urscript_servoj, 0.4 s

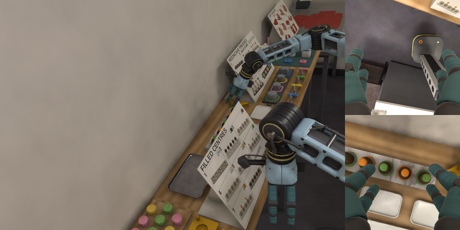R joints 77 72 -85 98 -112 57 -56, 577 -385 1022, 51 -2 -86, -4 -100 0, 79, tips 19 -48 131, 19 47 131, -19 48 131, -19 -47 131. L joints 152 76 -128 106 110 -108 119, 394 380 1225, 0 0 -100, 0 -100 0, 112, tips 19 66 131, 19 -66 131, -19 -66 131, -19 66 131. Torso joints 785. Base. Camera 427 865 1823, 30 -77 -56, -95 -23 -19
servoj([1.3413, 1.2576, -1.4780, 1.7098, -1.9490, 0.9961, -0.9740]) # right
rq_move(75) # right
set_thumb([0.019, -0.048, 0.131]) # right
set_index([0.019, 0.047, 0.131]) # right
set_middle([-0.019, 0.048, 0.131]) # right
set_ring([-0.019, -0.047, 0.131]) # right
servoj([2.6539, 1.3180, -2.2375, 1.8572, 1.9146, -1.8801, 2.0779]) # left
rq_move(0) # left
set_thumb([0.019, 0.066, 0.131]) # left
set_index([0.019, -0.066, 0.131]) # left
set_middle([-0.019, -0.066, 0.131]) # left
set_ring([-0.019, 0.066, 0.131]) # left
set_torso([0.785])
set_base([0.000, 0.000, 0.0000])

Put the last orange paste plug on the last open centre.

servoj([1.4036, 1.3748, -1.4174, 1.9059, -1.9050, 1.1333, -0.9347]) # right
rq_move(74) # right
set_index([0.019, 0.048, 0.131]) # right
set_ring([-0.019, -0.048, 0.131]) # right
servoj([2.6522, 1.3154, -2.2379, 1.8549, 1.9146, -1.8777, 2.0769]) # left
set_base([0.000, 0.000, -0.0003])
